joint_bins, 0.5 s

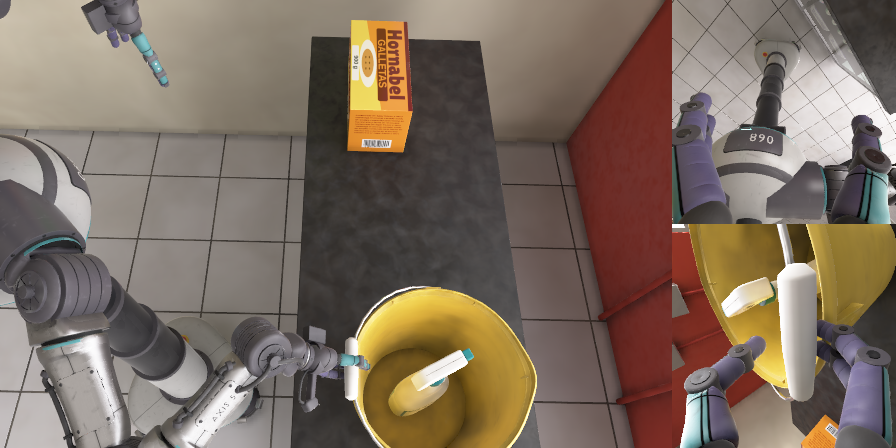R joints 123 123 62 126 -142 -70 -125, 244 -490 297, 52 -53 -67, -47 47 -74, 29, tips 0 -17 95, 8 23 97, -8 23 97. L joints 148 -11 68 46 153 109 -34, 272 -45 565, 0 0 -100, 0 -100 0, 83, tips 0 50 96, 8 -49 97, -8 -49 97. Torso joints 669. Camera 100 -574 1077, 33 31 -89, 72 -70 2

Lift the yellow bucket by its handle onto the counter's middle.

134 119 145 122 145 115 117 92 128 131 127 128 126 127 128 126 127 128 128 128 129 128 127 128 255 128 128 128 128 128 128 128 128 128 128
